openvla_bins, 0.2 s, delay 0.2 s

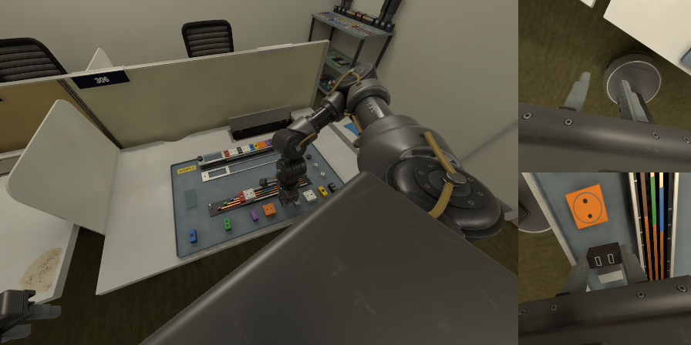R 98 110 700, 0 60 80, -29 -76 58, 44. L -465 314 364, 0 60 80, 81 -47 36, 42. Base. Head -36 53. Camera 687, 0 -60 -80

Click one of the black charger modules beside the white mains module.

99 116 135 128 124 124 79 128 128 128 128 128 128 97 128 128 128 128 128
